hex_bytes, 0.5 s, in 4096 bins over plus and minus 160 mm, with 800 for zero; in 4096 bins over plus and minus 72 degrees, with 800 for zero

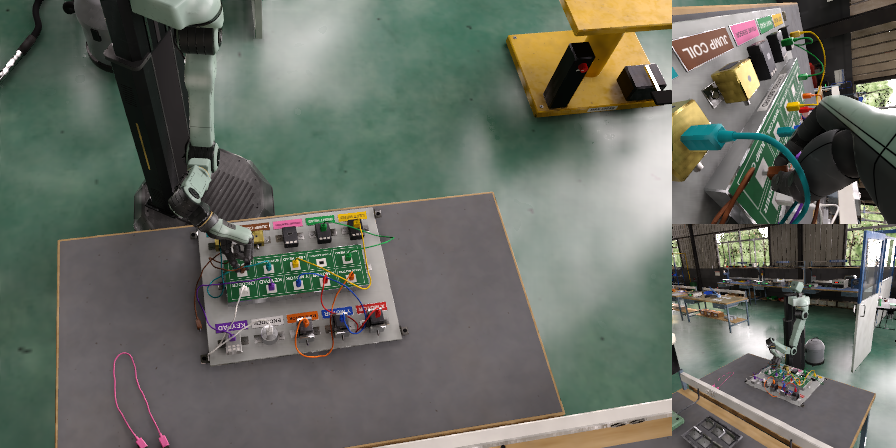R -127 1884 886, 16 78 -61, 98 -7 17, 0, tips 16 43 149, 22 69 152, 8 54 75, -14 52 67. Base. Camera 2754, 7 87 48, 100 -8 0

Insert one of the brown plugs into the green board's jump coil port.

7EA8057D6800800800FFF7F17898297E6871836800800800800800800800800800
